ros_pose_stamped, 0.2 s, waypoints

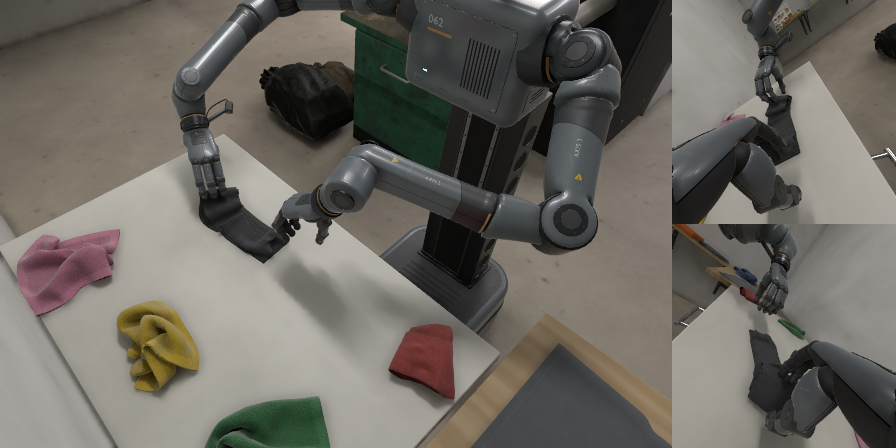R 548 -331 164, 15 30 -94, 44 83 33, 49, tips 17 15 124, 27 80 125, 6 80 125, -15 78 121. L 520 -48 202, 0 -1 -100, -28 96 -1, 43, tips 17 -17 124, 26 -76 125, 6 -77 125, -15 -77 121. Base. Camera 941 459 953, -47 -47 -74, -71 71 0
right_pose: {position: {x: 0.5479, y: -0.3311, z: 0.1644}, orientation: {x: 0.236, y: 0.957, z: 0.165, w: 0.037}}
right_gripper: {position: 0.0487}
right_thumb: {thumb_x: 0.0169, thumb_y: 0.0145, thumb_z: 0.1237}
right_index: {index_x: 0.0265, index_y: 0.0796, index_z: 0.1248}
right_middle: {middle_x: 0.0056, middle_y: 0.0799, middle_z: 0.1245}
right_ring: {ring_x: -0.0154, ring_y: 0.0783, ring_z: 0.1211}
left_pose: {position: {x: 0.5195, y: -0.0478, z: 0.2023}, orientation: {x: -0.139, y: 0.990, z: -0.004, w: 0.000}}
left_gripper: {position: 0.0432}
left_thumb: {thumb_x: 0.0166, thumb_y: -0.0168, thumb_z: 0.1236}
left_index: {index_x: 0.0262, index_y: -0.0764, index_z: 0.1247}
left_middle: {middle_x: 0.0056, middle_y: -0.0766, middle_z: 0.1247}
left_ring: {ring_x: -0.0152, ring_y: -0.0767, ring_z: 0.1215}
base: {forward: 0.0000, left: 0.0000, turn_left: 0.000}

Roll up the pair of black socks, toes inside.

right_pose: {position: {x: 0.5477, y: -0.3304, z: 0.1541}, orientation: {x: 0.237, y: 0.956, z: 0.169, w: 0.036}}
right_gripper: {position: 0.0461}
right_thumb: {thumb_x: 0.0168, thumb_y: 0.0169, thumb_z: 0.1237}
right_index: {index_x: 0.0265, index_y: 0.0774, index_z: 0.1248}
right_middle: {middle_x: 0.0056, middle_y: 0.0789, middle_z: 0.1245}
right_ring: {ring_x: -0.0156, ring_y: 0.0755, ring_z: 0.1211}
left_pose: {position: {x: 0.5197, y: -0.0477, z: 0.2022}, orientation: {x: -0.139, y: 0.990, z: -0.004, w: 0.000}}
left_gripper: {position: 0.0430}
left_thumb: {thumb_x: 0.0167, thumb_y: -0.0166, thumb_z: 0.1236}
left_index: {index_x: 0.0261, index_y: -0.0766, index_z: 0.1247}
left_middle: {middle_x: 0.0056, middle_y: -0.0767, middle_z: 0.1247}
left_ring: {ring_x: -0.0151, ring_y: -0.0769, ring_z: 0.1215}
